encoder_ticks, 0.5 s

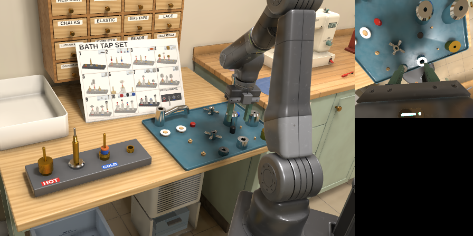R joints 56 29 99 1 52 3, 238 -382 119, 0 1 -100, -86 -51 -1, 54. Torso joints 426. Camera 158 769 760, 22 -83 -51, -95 -30 9
2688,2379,3178,2054,2637,2081,54,426

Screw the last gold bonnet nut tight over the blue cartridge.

2859,2462,3094,2047,2636,1750,54,426
